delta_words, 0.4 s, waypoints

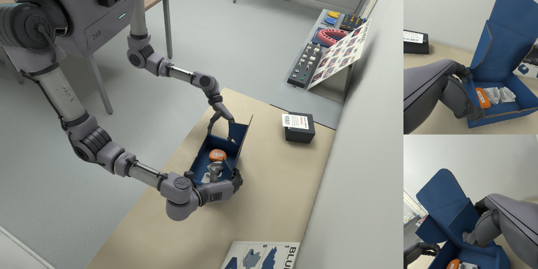R 113 778 448, 31 37 88, 95 -9 -29, 31, tips 15 26 123, 23 71 125, 5 73 124, -13 69 122, -33 70 110. L 101 858 668, -27 61 -75, -95 -4 31, 75, tips 17 -2 124, 25 -94 125, 5 -90 125, -14 -86 122, -36 -86 110. Base. Camera 944, 2 79 61, 100 -3 0

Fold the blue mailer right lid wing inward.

R right 5 down 1 away 6 tipaway 0 close 6t501503500i500497500m500497500r500498500l500499500 L left 5 down 11 away 2 tipaway 1 tipleft 2 close 3t498499500i500502500m500501500r500500500l500500500 B500500500
